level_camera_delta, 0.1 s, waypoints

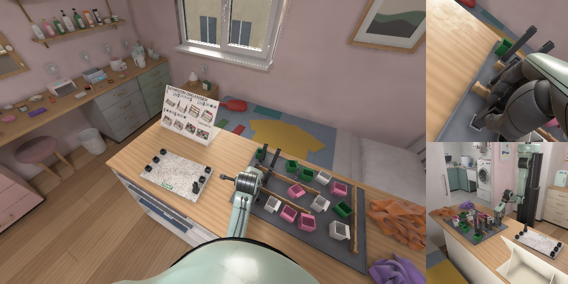R 163 740 405, 0 100 1, 52 0 85, 16, tips 20 39 148, 31 74 150, 8 74 149, -13 48 75. Base. Camera 844, 0 73 69, 100 0 0

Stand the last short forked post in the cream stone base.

R454469513499499500486t500508498i499496499m499496498r500501496
